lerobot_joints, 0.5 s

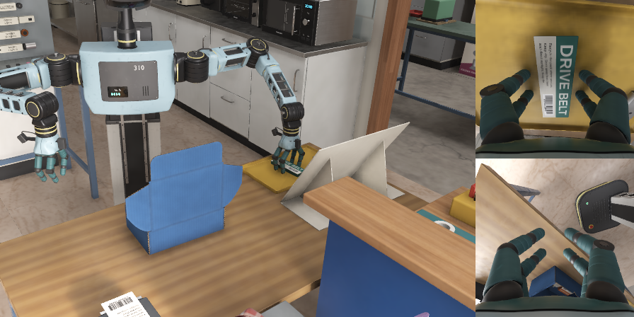R joints 84 63 -82 117 -91 93 74, 420 -237 160, 0 1 -100, -94 34 0, 28, tips 19 -22 131, 19 22 131, -19 22 131, -19 -22 131. L joints 79 122 -110 108 -93 60 106, 198 574 17, 0 0 -100, -50 87 0, 71, tips 19 43 131, 19 -44 131, -19 -43 131, -19 43 131. Torso joints 667. Base. Camera 1788 33 890, -87 19 -45, 19 98 3
{"right_j1.pos": 83.8, "right_j2.pos": 62.9, "right_j3.pos": -82.1, "right_j4.pos": 117.5, "right_j5.pos": -91.1, "right_j6.pos": 93.3, "right_j7.pos": 74.2, "right_grip.pos": 25, "right_thumb_x.pos": 18.6, "right_thumb_y.pos": -22.0, "right_thumb_z.pos": 131.1, "right_index_x.pos": 18.6, "right_index_y.pos": 22.2, "right_index_z.pos": 131.3, "right_middle_x.pos": -18.6, "right_middle_y.pos": 21.9, "right_middle_z.pos": 131.1, "right_ring_x.pos": -18.6, "right_ring_y.pos": -22.0, "right_ring_z.pos": 131.0, "left_j1.pos": 78.8, "left_j2.pos": 121.9, "left_j3.pos": -109.8, "left_j4.pos": 108.0, "left_j5.pos": -93.4, "left_j6.pos": 60.0, "left_j7.pos": 105.7, "left_grip.pos": 63, "left_thumb_x.pos": 18.6, "left_thumb_y.pos": 43.1, "left_thumb_z.pos": 130.5, "left_index_x.pos": 18.6, "left_index_y.pos": -43.7, "left_index_z.pos": 130.7, "left_middle_x.pos": -18.6, "left_middle_y.pos": -43.4, "left_middle_z.pos": 130.8, "left_ring_x.pos": -18.6, "left_ring_y.pos": 43.0, "left_ring_z.pos": 130.6, "t1.pos": 667.2, "forward.pos": 0.0, "left.pos": 0.0, "turn_left.pos": 0.0}

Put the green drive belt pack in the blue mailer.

{"right_j1.pos": 83.9, "right_j2.pos": 62.8, "right_j3.pos": -82.1, "right_j4.pos": 117.4, "right_j5.pos": -91.1, "right_j6.pos": 93.4, "right_j7.pos": 74.3, "right_grip.pos": 25, "right_thumb_x.pos": 18.6, "right_thumb_y.pos": -22.2, "right_thumb_z.pos": 131.2, "right_index_x.pos": 18.6, "right_index_y.pos": 22.5, "right_index_z.pos": 131.2, "right_middle_x.pos": -18.6, "right_middle_y.pos": 22.2, "right_middle_z.pos": 131.5, "right_ring_x.pos": -18.6, "right_ring_y.pos": -21.5, "right_ring_z.pos": 131.3, "left_j1.pos": 78.8, "left_j2.pos": 121.7, "left_j3.pos": -110.3, "left_j4.pos": 107.8, "left_j5.pos": -93.5, "left_j6.pos": 59.5, "left_j7.pos": 105.8, "left_grip.pos": 40, "left_thumb_x.pos": 18.6, "left_thumb_y.pos": 33.5, "left_thumb_z.pos": 131.4, "left_index_x.pos": 18.6, "left_index_y.pos": -35.2, "left_index_z.pos": 131.1, "left_middle_x.pos": -18.6, "left_middle_y.pos": -35.0, "left_middle_z.pos": 131.7, "left_ring_x.pos": -18.6, "left_ring_y.pos": 33.8, "left_ring_z.pos": 131.1, "t1.pos": 666.7, "forward.pos": -0.1, "left.pos": 0.2, "turn_left.pos": 0.0}
